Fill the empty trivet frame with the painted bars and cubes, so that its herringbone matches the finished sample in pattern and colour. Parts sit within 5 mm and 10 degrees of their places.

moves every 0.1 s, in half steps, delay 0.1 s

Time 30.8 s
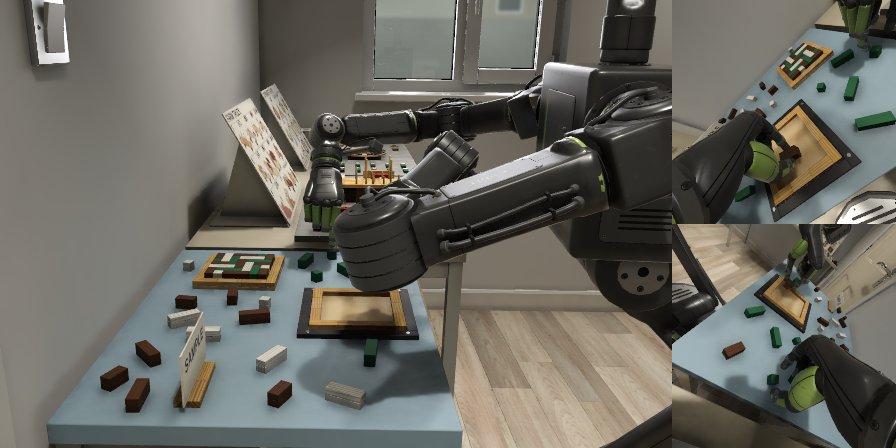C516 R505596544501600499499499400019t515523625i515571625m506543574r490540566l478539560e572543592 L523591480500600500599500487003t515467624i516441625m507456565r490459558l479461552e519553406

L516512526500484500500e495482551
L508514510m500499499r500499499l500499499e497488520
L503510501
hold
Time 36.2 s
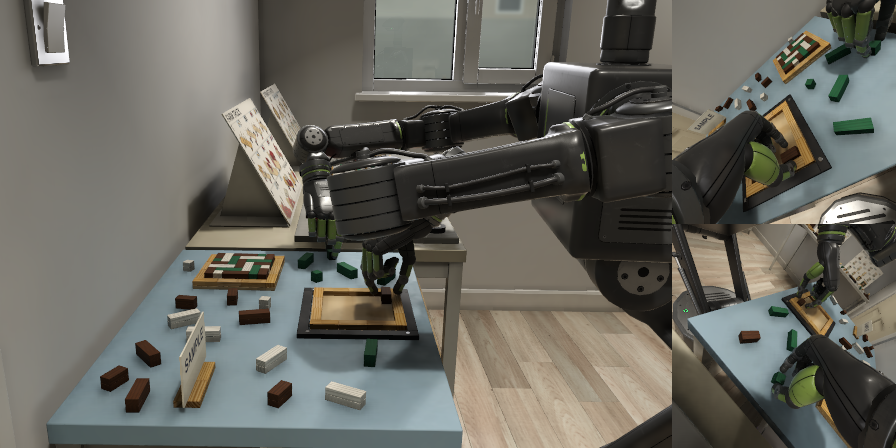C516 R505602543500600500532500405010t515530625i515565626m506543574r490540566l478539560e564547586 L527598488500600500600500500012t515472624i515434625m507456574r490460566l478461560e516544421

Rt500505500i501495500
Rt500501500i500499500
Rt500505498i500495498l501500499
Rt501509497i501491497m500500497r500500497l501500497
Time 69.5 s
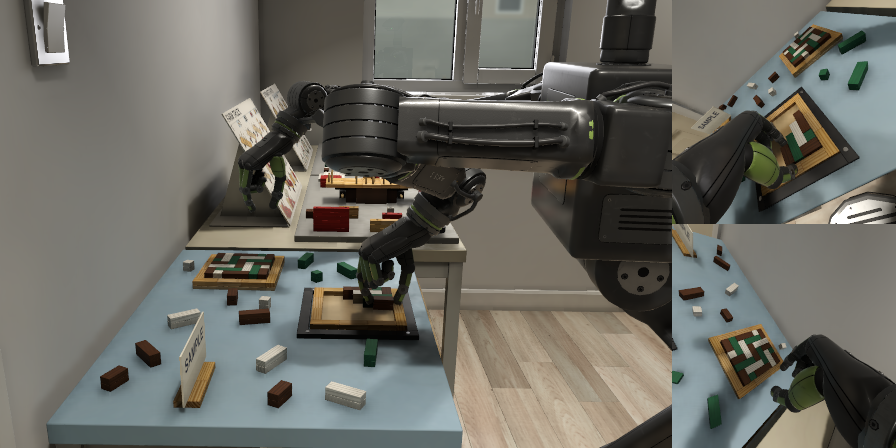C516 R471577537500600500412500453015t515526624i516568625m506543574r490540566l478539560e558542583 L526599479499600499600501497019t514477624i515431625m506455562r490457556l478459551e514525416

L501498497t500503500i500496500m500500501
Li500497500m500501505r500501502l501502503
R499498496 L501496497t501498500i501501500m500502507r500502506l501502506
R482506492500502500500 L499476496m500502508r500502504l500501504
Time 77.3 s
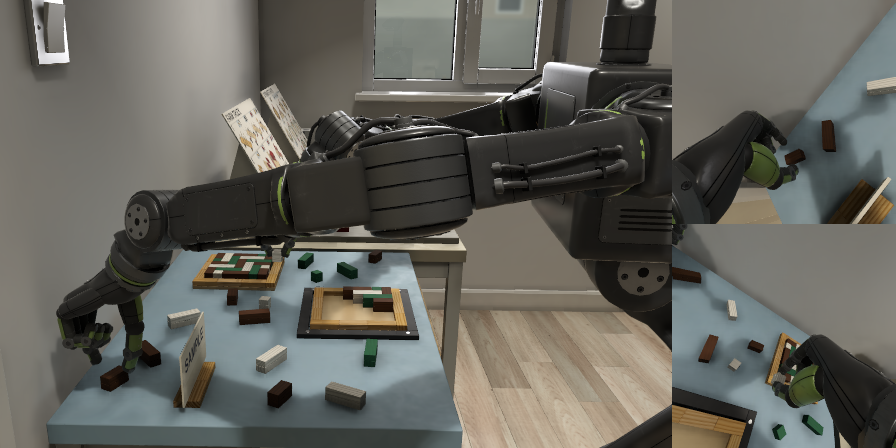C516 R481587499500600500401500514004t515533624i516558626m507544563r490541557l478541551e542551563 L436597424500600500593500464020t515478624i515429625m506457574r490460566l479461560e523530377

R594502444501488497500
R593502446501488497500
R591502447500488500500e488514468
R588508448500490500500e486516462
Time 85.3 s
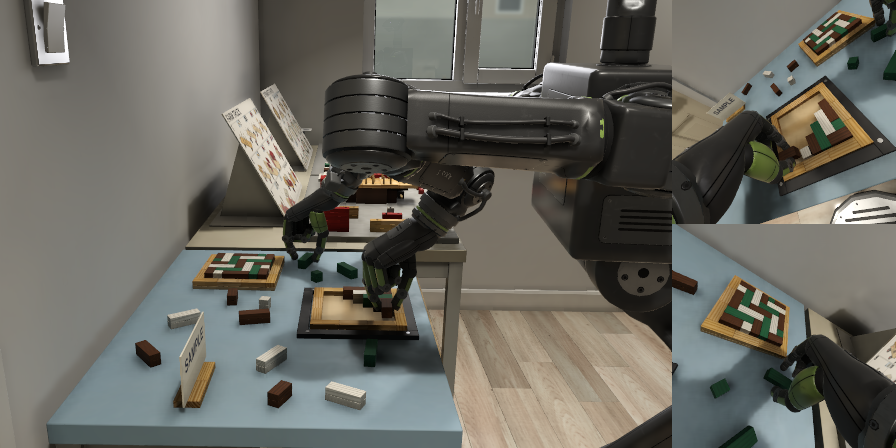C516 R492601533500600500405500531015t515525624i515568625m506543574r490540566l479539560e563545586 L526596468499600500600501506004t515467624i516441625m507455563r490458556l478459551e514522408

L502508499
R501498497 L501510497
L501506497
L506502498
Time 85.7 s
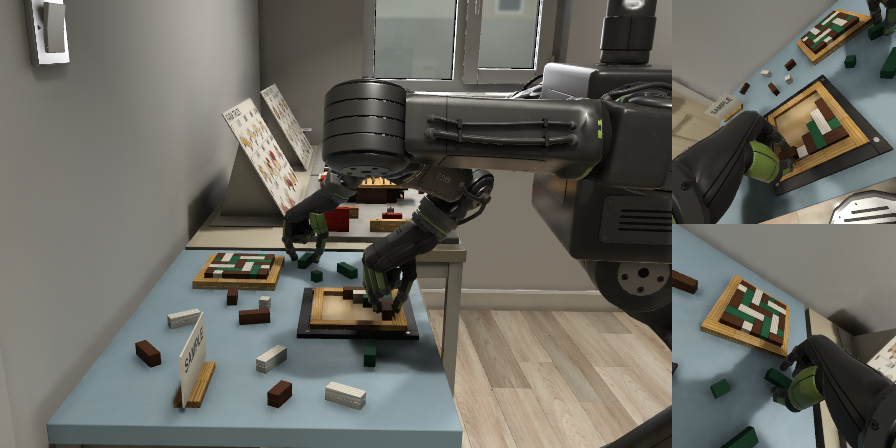C516 R492602533500600500405500531015t515525624i515568625m506543574r490540566l479539560e563546586 L526598468500600500600500506004t515467624i516441625m507455563r490458556l478459551e514523409

L510500498
hold
hold
hold
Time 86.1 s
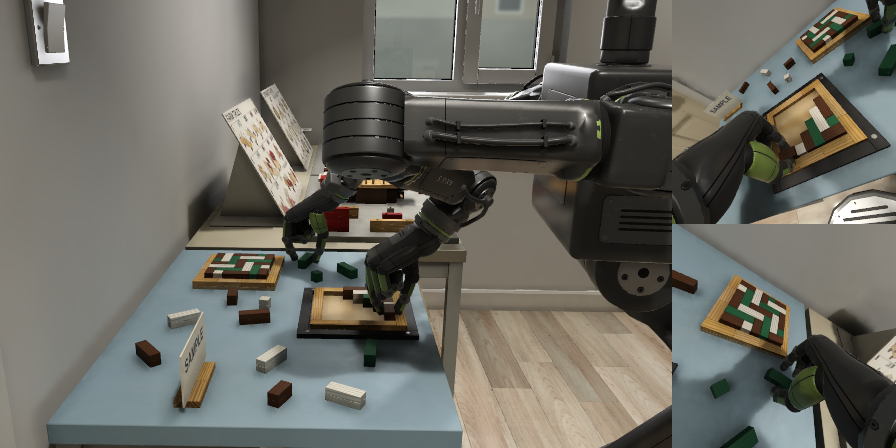C516 R492602533500600500405500531015t515525624i515568625m506543574r490540566l479539560e563546586 L527599468499600500600501505004t515467624i516441625m507455563r490458556l478459551e514524410

Rt500504500i500495500 Lt501495499i501505498r500499500
L501496497t500501500i500501500r500500499
Rt500504500i500495500 Lt500502500i500498500r500501500
Rt500504500i500495500 Lt500504500i500496500r500501500
Ri500495500 Lt500504500i500495500
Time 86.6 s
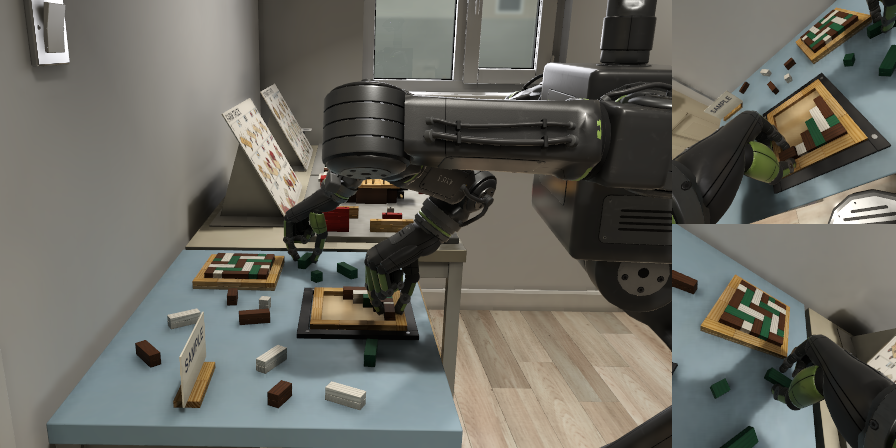C516 R492602533500600500405500531010t515529624i516565626m506543574r490540566l479539560e563546586 L527599468499600500600501506006t515468624i516440626m507455563r490458556l478459551e514524410

Rt500503500i500495500 Lt500503500i499495500m500500501
Rt500504500i501494500 Lt500501500m500501505r500500504l500501502
Rt500501500i500498499 Lm500502507r500501504l500502505
Rt500505499i501494498m500501499r500500499l500501499 Lm500502505r500501507l500501504
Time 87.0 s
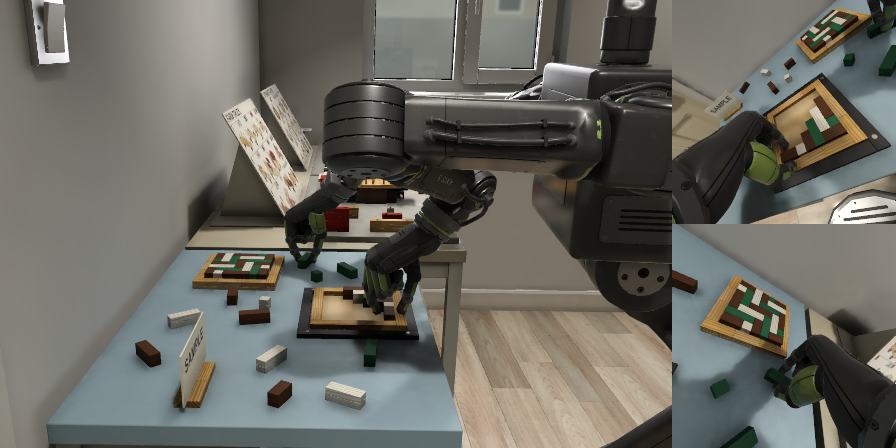C516 R492602533500600500405500531005t515531624i516560626m506543574r490540566l479539560e563546586 L527599468499600500600501506012t515472624i516434625m507456565r490459557l478459552e514524410

Rt501510497i501490496m501500497r500500497l501500497 Lm500500505
Rt501512496i502489496 Lr500500504l501500502
Rt501513496i502489496m500500497r500500497l501501497 Lm499499504r500500502
Rm500500497r500500497l501501497 Lr500500502
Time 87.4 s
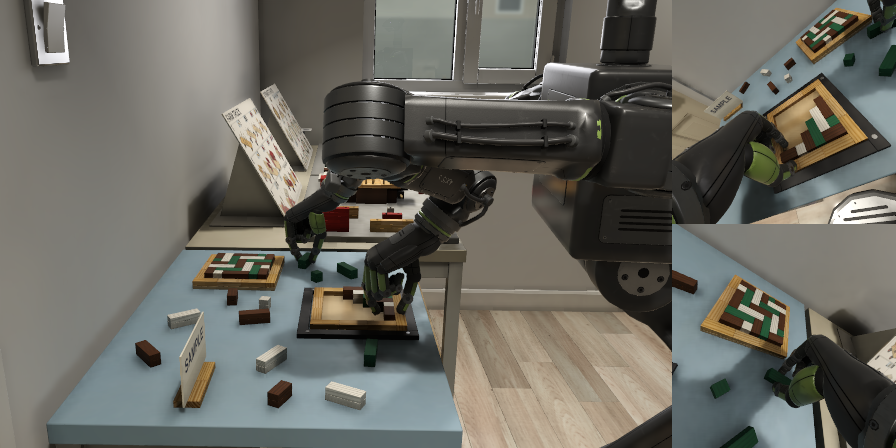C516 R492602533500600500405500531004t515532624i516558625m507543572r490540564l479539557e563546586 L527599468499600500600501506012t515472624i515434625m507457572r490460564l478461556e514524410

Rt501512497m500500497r500500497 Ll500500502
Rm500500497r500500497l500500498
Ll500500502
Rm500500497r500501497l500500498
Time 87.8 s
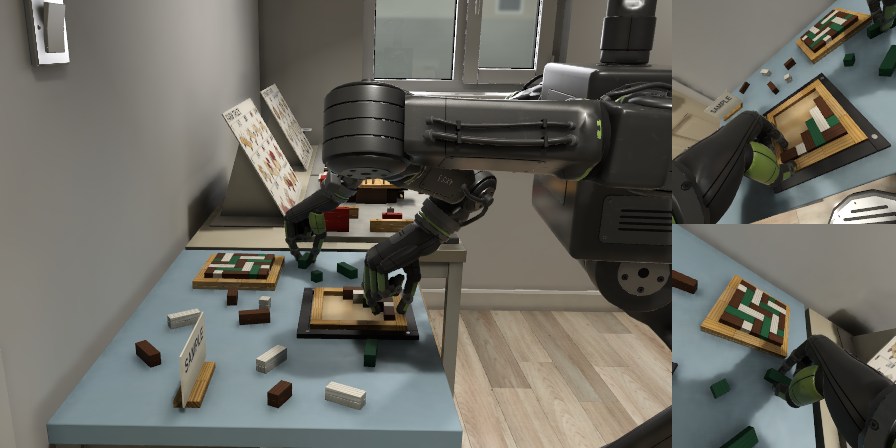C516 R492602533500600500405500531003t515533624i516558625m507544568r490540560l479540554e563546586 L527599468499600500600501506012t515472624i515434625m506457574r490460566l478461558e514524410

hold
hold
Rm500501497r499501498l500501499 L495480498t500505500i500495500
L485460493
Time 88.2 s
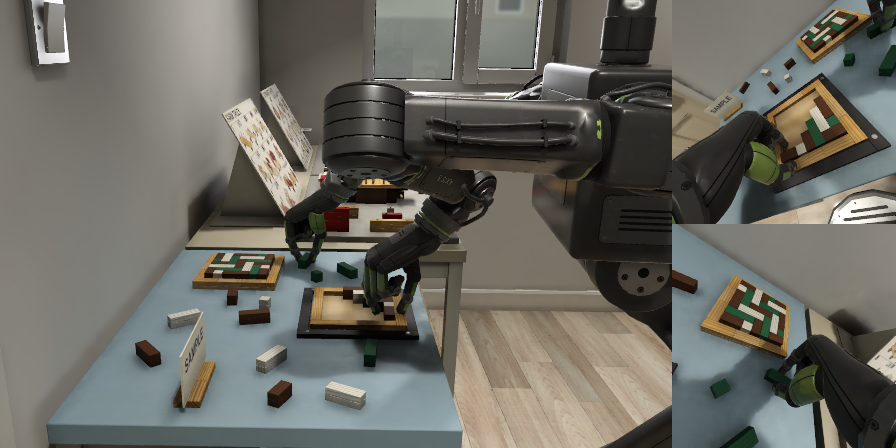C516 R492602533500600500405500531003t515533624i516558625m507544565r491541558l479540553e563546586 L527599468499600500600501506012t515472624i515434625m506457574r490460566l478461560e514524410

L454456481t500505500
Rr500502499l500501499 L426464468
L409470461
R501494497 L404474461
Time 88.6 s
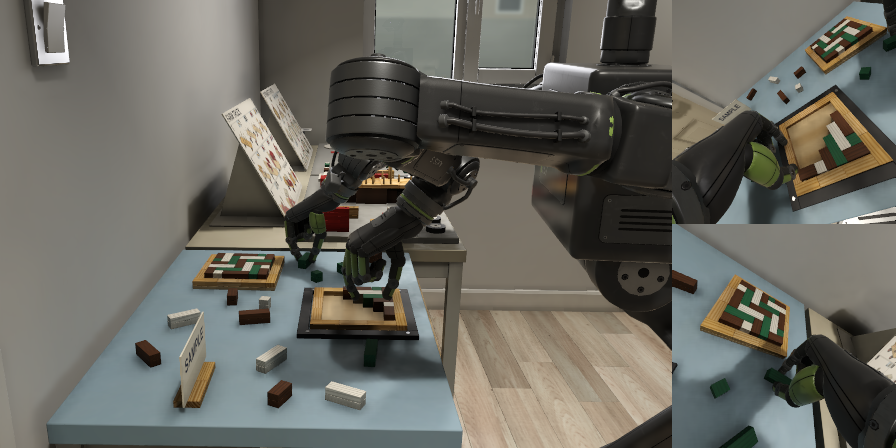C516 R492602533500600500405500531004t515533624i516558625m507545563r490542556l478541552e563546586 L520592466499600500600501506019t515477624i516429626m506457574r490460566l478461560e516517399

R504478494 L404476461
R509462484500498500500 L407478462500500500500e520482446
R519456454500496500500 L407478462e518486457
R532460424500492500500 L404478461e515492467
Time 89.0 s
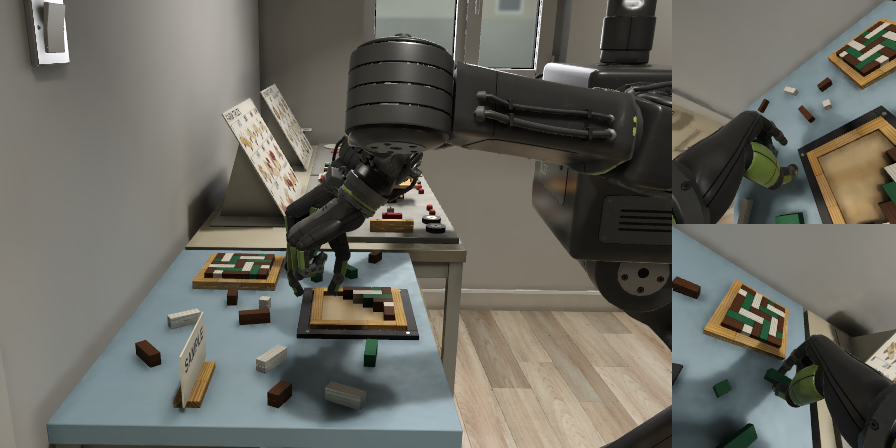C516 R492599532500600500405501530004t515533624i516559625m507545563r490543556l478542551e563544586 L499587458500600500600500506020t515478624i516429626m506457574r490460566l478461560e521512385

R539470409500490500500 L404480459e512496474
R539482404500488500500 L406480460
R541492404500486500500 L407480462
R543496403500486500500e448510447 L412480464
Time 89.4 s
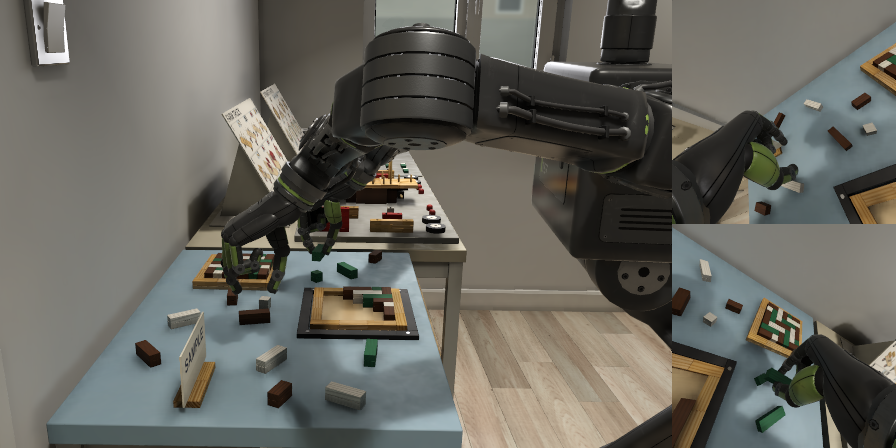C516 R500591514500600500403500523004t515533624i516559625m507545563r490543556l478542551e554545580 L476582448501600500600499506020t515478624i516429626m506457574r490460566l478461560e523511379

R543498403500486500500 L422482469
R541498404502486499500 L433484474
R540498406499486498500t502512496 L445486478
R540500411499488498500 L457488482
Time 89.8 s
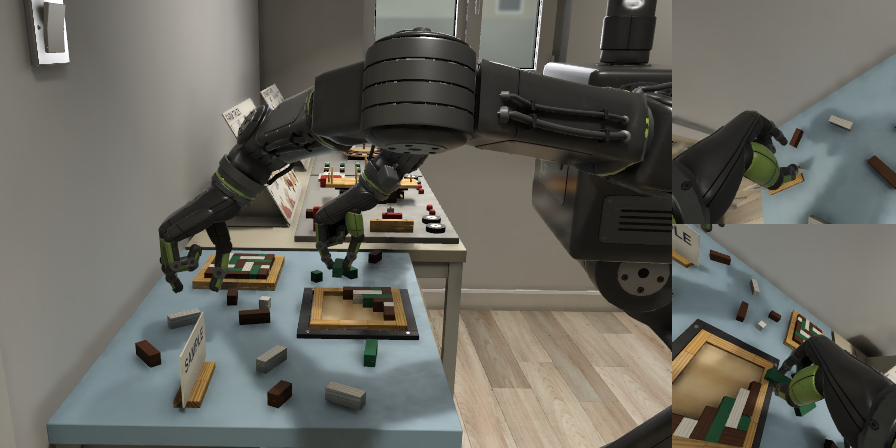C516 R509591493500600500401500513004t515533624i516559625m507545563r490543556l478542551e543548566 L458579442501600500600499506020t515478624i516429626m506457574r490460566l478461560e523512379

R537500420500490500500e464508426 L471490490
R532500431500492500500 L483492494
R524502444500494500500 L492496496
R519506459500496500500
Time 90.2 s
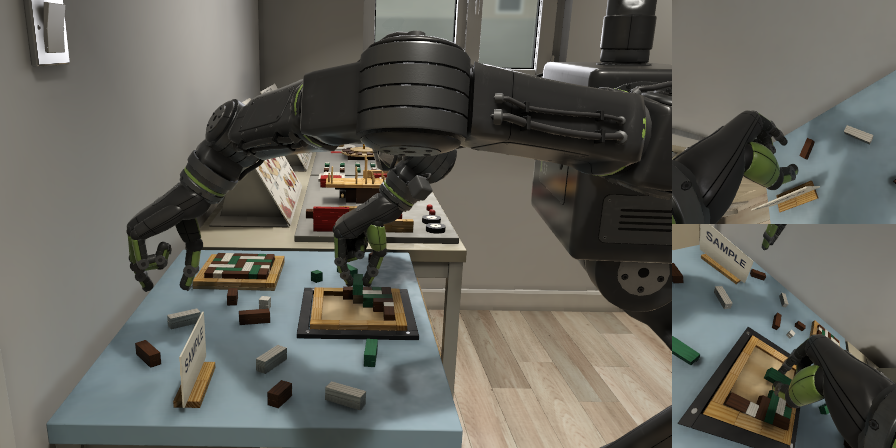C516 R516591475500600500400500505004t515533624i516559625m507545563r490543556l478542551e535550551 L450577439500600500600500505020t515478624i516429626m506457574r490460566l478461560e522512381

R511510477498498501500
R506514493 L503496503
hold
hold
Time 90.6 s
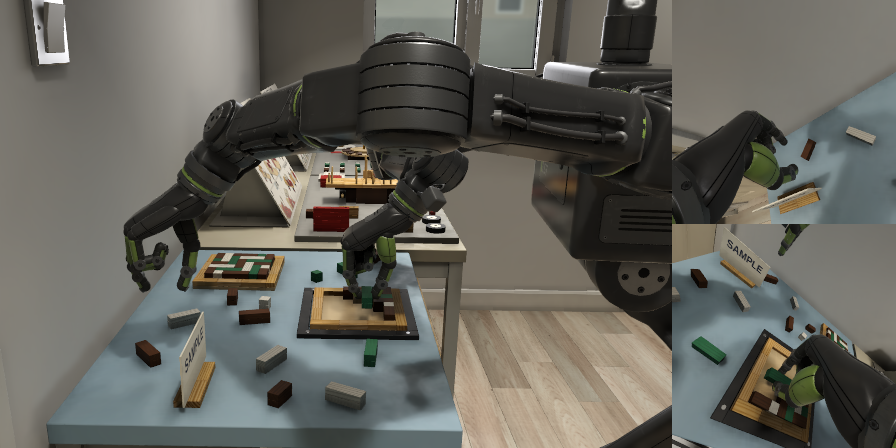C516 R519594469500600500400500503004t515533624i516559625m507545563r490543556l478542551e534553545 L450577438500600500600500506020t515478624i516429626m506457574r490460566l478461560e522513381

hold
hold
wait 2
R501498504 L503498503
hold
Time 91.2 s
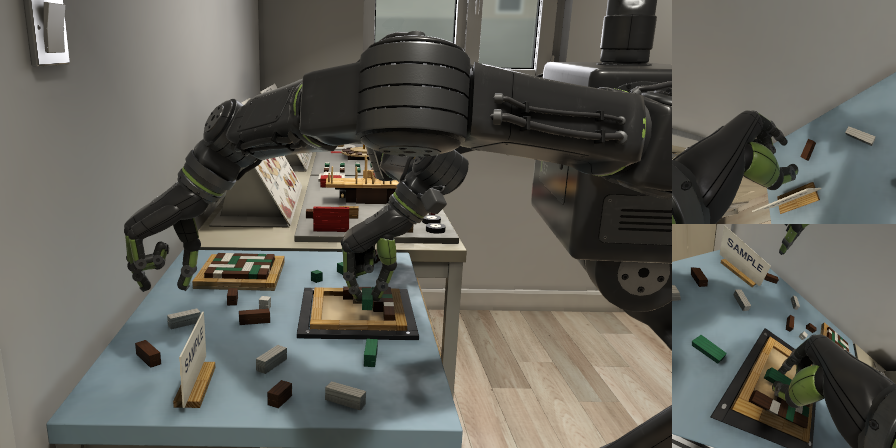C516 R519594470500600500400500503004t515533624i516559625m507545563r490543556l478542551e534553545 L450577439500600500600500506020t515478624i516429626m506457574r490460566l478461560e522512381

hold
hold
R503510501500496500500
R503520501500494500500
R501520502
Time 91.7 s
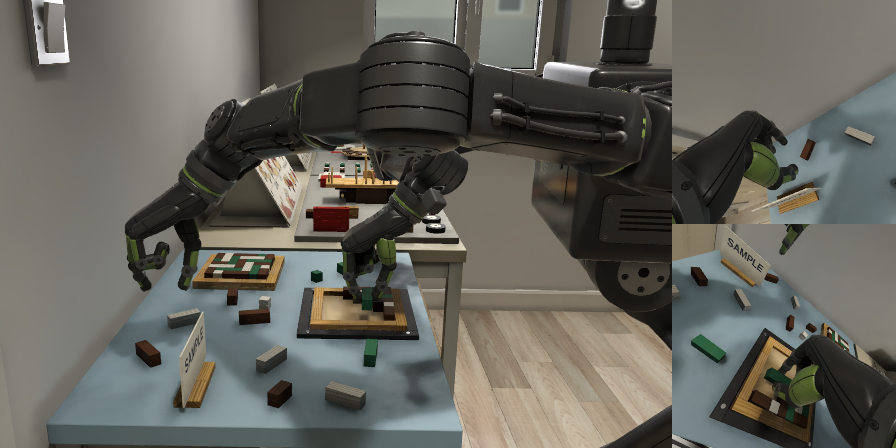C516 R519595470500600500400500502004t515533624i516559625m507545563r490543556l478542551e535553546 L450577439500600500600500506020t515478624i516429626m506457574r490460566l478461560e522512381

R500512500
R501508497
R502504495
R502502495
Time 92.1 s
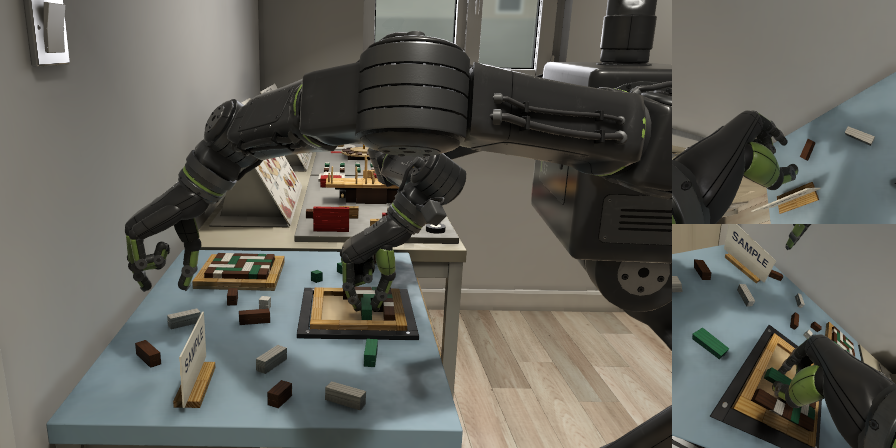C516 R519599470500600500400500501004t515533624i516559625m507545563r490543556l478542551e535555546 L450577439500600500600500506020t515478624i516429626m506457574r490460566l478461560e522512381

hold
hold
hold
Rt501506499i500494499
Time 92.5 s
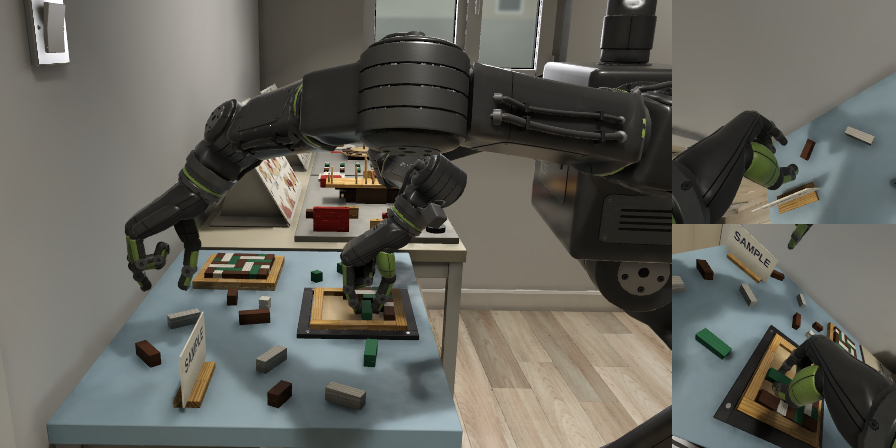C516 R519599469500600500400500501004t515533624i516559625m507545563r490543556l478542551e535555546 L450577439500600500600500506020t515478624i516429626m506457574r490460566l478461560e522512381

R501496502t499500500i500499500
Rt500498500i500502500
R498496501499500498500t500496500i500504500
R496496501500500483500e497490503
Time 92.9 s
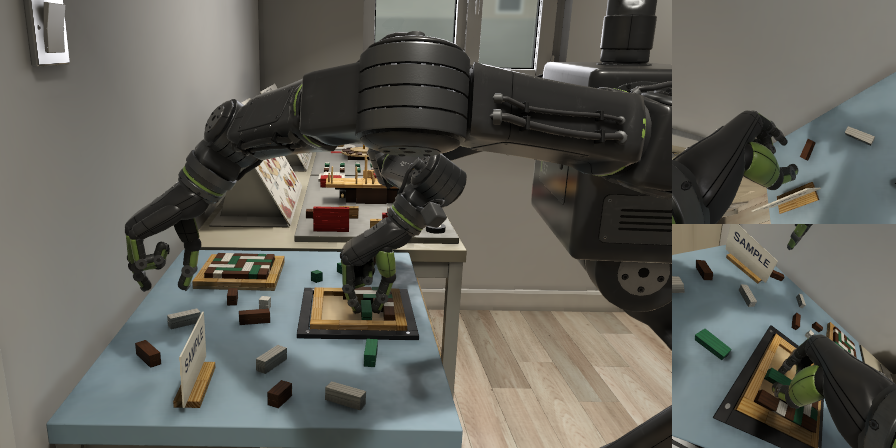C516 R519599469501600500400501501007t515531624i516560626m507545563r490543556l478542551e535555546 L450577439500600500600500506020t515478624i516429626m506457574r490460566l478461560e522512381

R495494504501500468500i499504500m500500501
R494492502498500460500m500498504r500499502l500499501
R496492501498498460500m500499507r500498506l501498505
R509494501499498475500m500499505r500498504l500498504
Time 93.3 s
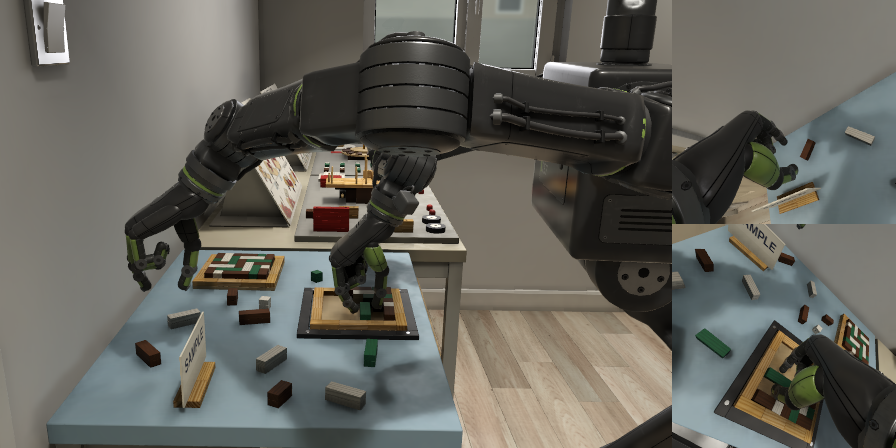C516 R518598469520598500402520501011t515529624i515565626m507544564r490543556l478541551e535554546 L450577439500600500600500506020t515478624i516429626m506457574r490460566l478461560e522512381

R522496501r500498506l501498504
R526498501m500500502r500499505l501498503 L503496501
R524498502l501499503
R518498502m500500502
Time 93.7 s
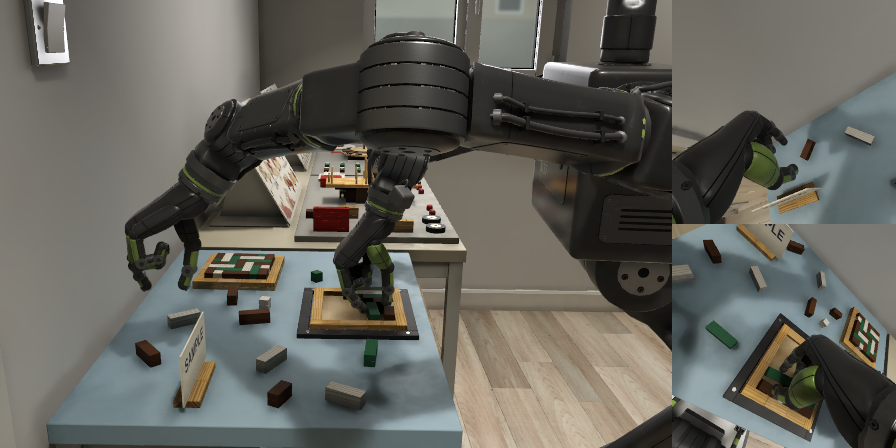C516 R522598469531595500405531500011t515528624i515565626m507543570r490540564l479538557e535554546 L450577439500600500600500506020t515478624i516429626m506457574r490460566l478461560e522512381

R513498501m500500502r500500501
R511498502m500500502r500500501l500501501
Rm499500502
R500500500m499500502
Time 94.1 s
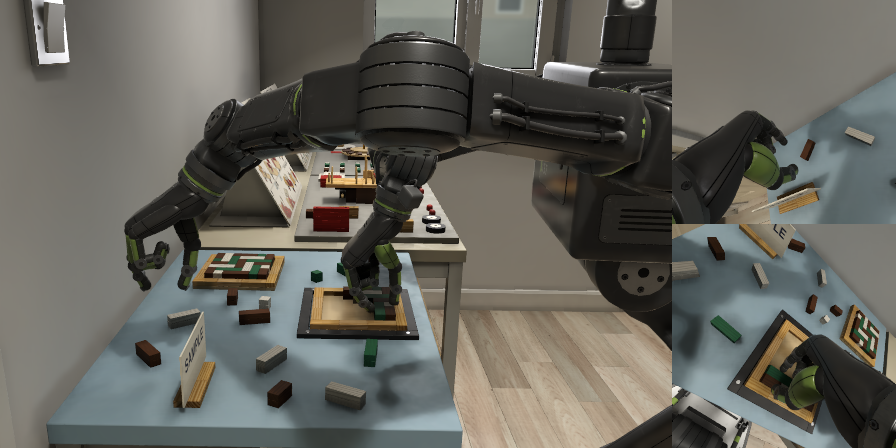C516 R525597469531595500405531500011t515528624i515566626m507543572r490540566l479539559e535555546 L450577439500600500600500506020t515478624i516429626m506457574r490460566l478461560e522512381

R494500500i500499499m500501502l500500501
hold
Rm500501501
hold
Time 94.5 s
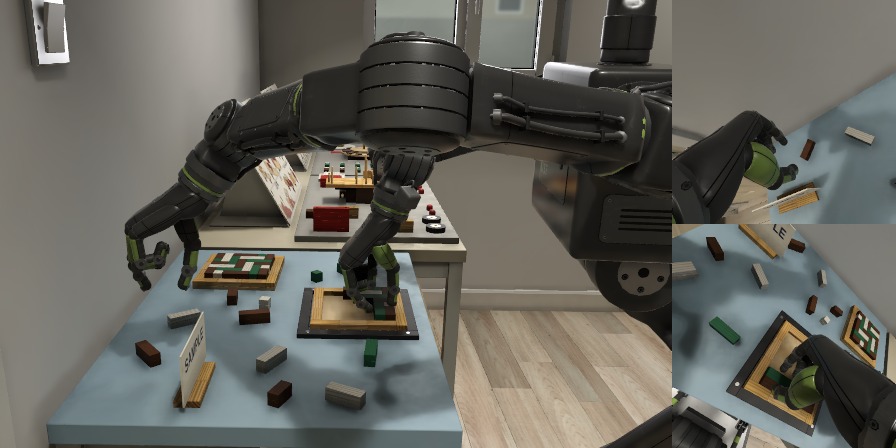C516 R524598469531595500405531500011t515528624i515565625m507543574r490540566l479539560e535555546 L450577439500600500600500506020t515478624i516429626m506457574r490460566l478461560e522512381

hold
R500482494t500494500i500506500
R496470478499496503500e484474480
R488474445498478507500e472452459
R483488414500460511500e471456438
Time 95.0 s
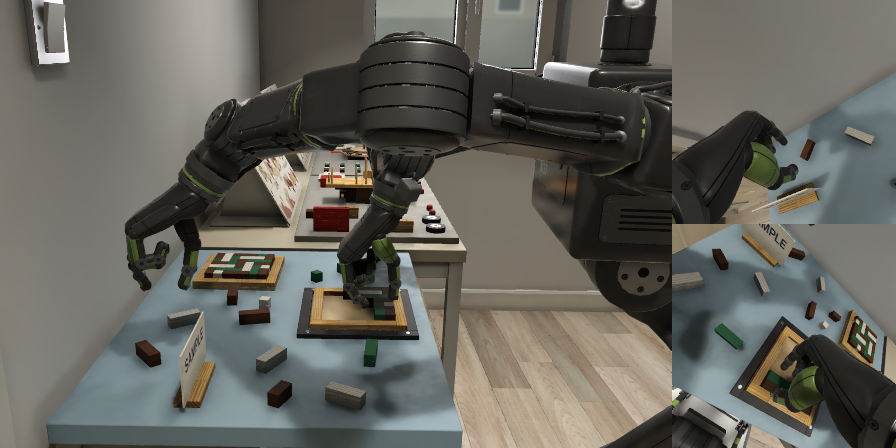C516 R523594466530595501405530497019t515524624i515570625m506544574r490540566l478539560e534552544 L450577439500600500600500506020t515478624i516429626m506457574r490460566l478461560e522512381

R480494401497448514500e479474431
R482496400494440517500
R483498402492436518500
R482498404490434519500
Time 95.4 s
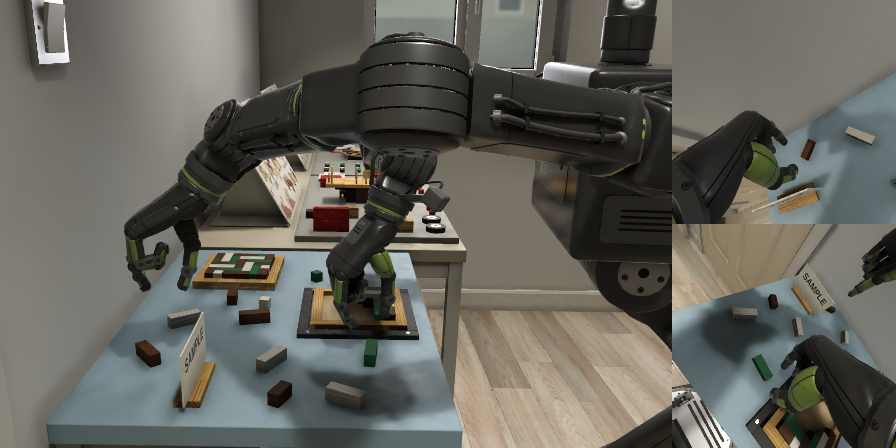C516 R518593445518598508411520458020t515523624i515571625m506544574r490540566l478539560e529545530 L450577439500600500600500506020t515478624i516429626m506457574r490460566l478461560e522513381

R481498407487436517500
R482500411486440514500
R483502419488450509500e501500457
R485502431490462508500
